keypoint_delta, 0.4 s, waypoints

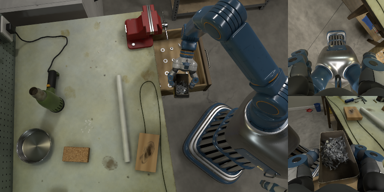R 154 974 326, -14 53 -84, -98 4 18, 62, tips 0 -44 116, 15 37 118, -16 43 117. L 406 718 -120, 0 100 0, -79 0 61, 115, tips 0 72 116, 15 -71 117, -15 -71 117. Camera 1944, -1 96 26, 100 1 0

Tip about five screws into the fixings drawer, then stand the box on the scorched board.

R461483417477496498506496498t500524493i501478493m501486497 L501500500
